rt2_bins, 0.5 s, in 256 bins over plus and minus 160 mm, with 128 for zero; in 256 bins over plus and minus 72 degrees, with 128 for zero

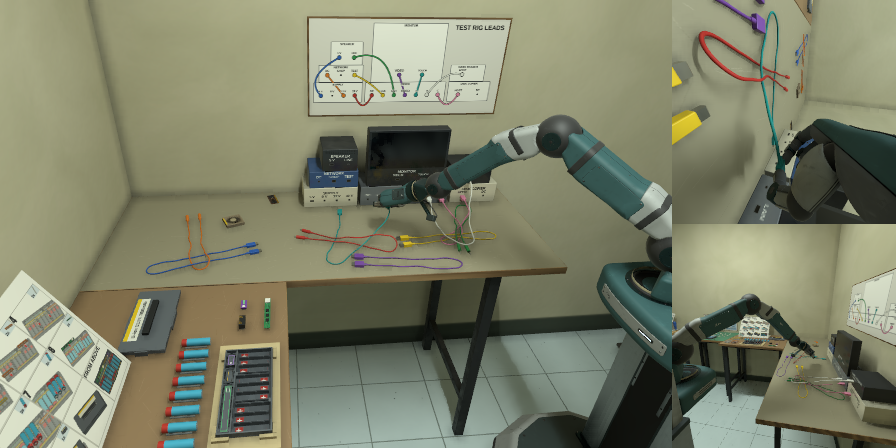R 560 -579 898, -2 -76 -64, 100 -5 2, 4, tips 19 33 107, 19 59 109, 7 45 62. Base. Camera 890 760 1633, -10 -85 -51, -99 11 2

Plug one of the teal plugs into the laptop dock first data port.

0 128 128 128 128 128 128 255 128 128 128 128 128 128 128 128 128 27 128 128
